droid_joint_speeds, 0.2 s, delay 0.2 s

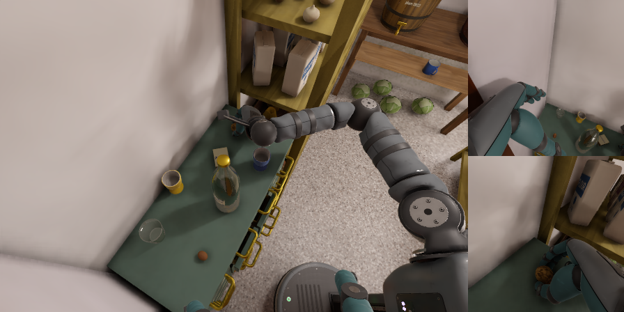R joints 51 82 -51 102 37 -94 126, 428 -528 1017, 39 -16 -91, -22 -97 8, 27, tips 15 26 125, 24 67 126, 6 68 125, -10 40 66, -21 39 60. L joints 169 15 -118 73 -42 66 -99, 395 -52 1442, 16 -63 -76, -97 -23 -1, 96, tips 15 12 123, 21 -106 124, 4 -106 125, -13 -107 122, -28 -104 102. Torso joints 759. Camera 422 -57 1654, 2 -50 -87, -100 -1 -1

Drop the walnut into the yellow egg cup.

[0.00, 0.00, 0.00, -0.01, 0.00, 0.00, 0.00, 0.77, 0.000, 0.011, -0.002, 0.000, -0.012, -0.003, 0.000, -0.014, -0.002, 0.000, 0.000, -0.005, 0.000, 0.000, -0.005, 0.00, 0.00, 0.00, 0.00, 0.00, 0.00, 0.00, 0.00, 0.000, 0.000, 0.000, 0.000, 0.000, 0.000, 0.000, 0.000, 0.000, 0.000, 0.000, 0.000, 0.000, 0.000, 0.000, 0.000]
